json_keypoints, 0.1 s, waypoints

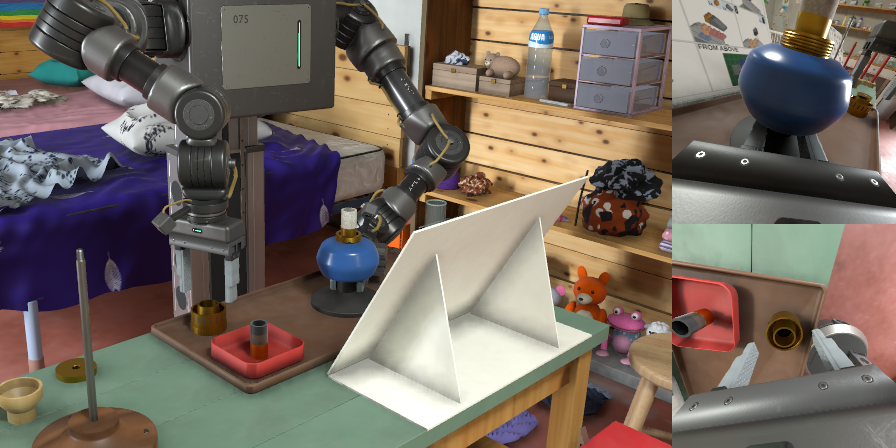R 527 -346 76, 0 0 -100, -87 -49 0, 76. L 563 -94 42, 69 -71 -14, -71 -70 0, 36. Camera 1628 -883 592, -77 55 -32, 58 82 2
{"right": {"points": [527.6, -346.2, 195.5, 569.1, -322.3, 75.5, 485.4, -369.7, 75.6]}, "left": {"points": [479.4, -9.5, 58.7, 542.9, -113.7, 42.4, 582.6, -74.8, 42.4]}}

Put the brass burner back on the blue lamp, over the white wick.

{"right": {"points": [527.9, -346.0, 165.5, 569.3, -322.1, 45.4, 485.7, -369.5, 45.6]}, "left": {"points": [479.6, -9.5, 60.7, 547.8, -108.7, 42.0, 577.8, -79.1, 41.9]}}
